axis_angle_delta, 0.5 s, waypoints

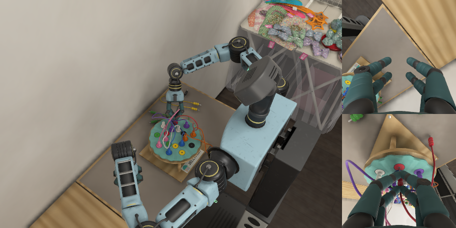R 436 -69 164, -30 40 -87, -80 -60 0, 0, tips 18 -1 131, 19 8 134, -19 8 132, -19 -3 132. L 362 338 230, 0 0 -100, 68 73 0, 30, tips 18 23 131, 19 -23 131, -19 -23 131, -19 23 131. Base. Camera -92 681 1360, 36 -49 -79, -80 -60 0

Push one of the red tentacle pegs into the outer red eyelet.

right position: 0.1 0.0 -0.6; thumb: 0.0 2.1 -1.3; index: 0.0 -3.8 -2.6; middle: 0.0 -3.3 -2.2; ring: 0.0 3.2 -2.3
left index: 0.0 0.0 0.0; middle: 0.0 0.0 0.0; ring: 0.0 0.0 0.0
base: 0.0 0.0 0.0
